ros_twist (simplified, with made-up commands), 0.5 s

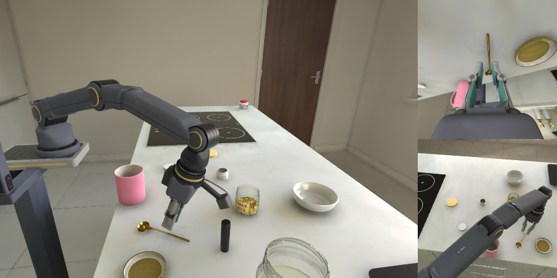R 491 -373 961, -29 15 -94, -47 -89 0, 18. Camera 500 -844 1340, 15 92 -36, 99 -15 2

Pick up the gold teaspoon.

twist: {linear: {x: 0.000, y: -0.003, z: -0.060}, angular: {x: 0.00, y: 0.00, z: 0.00}}
gripper: {position: 0.018}
